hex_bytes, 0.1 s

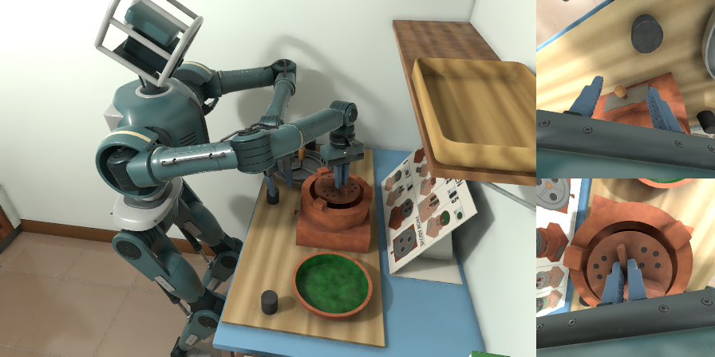R 197 681 852, 6 98 -17, -94 0 -34, 8. L 27 762 938, 13 98 -16, 76 0 65, 62. Base. Camera 876, -1 61 79, 100 2 0

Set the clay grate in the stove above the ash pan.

7E77FE8A0800800800FF1800800800800800800706800800800
